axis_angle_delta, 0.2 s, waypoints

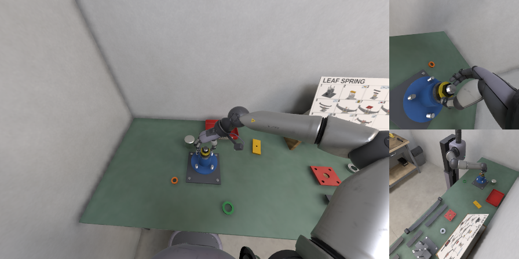R 434 -20 177, 0 0 -100, -5 100 0, 39, tips 12 14 105, 20 65 105, 5 65 105, -8 34 55. Base. Head 4 49. Camera 129 4 646, 66 5 -75, 7 -100 0

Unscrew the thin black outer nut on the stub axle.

position: -0.1 0.1 -0.1; rotation: -0.71 -0.20 0.68 0.1; gripper: 3.4; thumb: 0.0 0.4 0.0; index: 0.0 -0.4 0.0; middle: 0.0 -0.4 0.0; ring: 0.0 0.0 0.0
base: 0.0 0.0 0.0
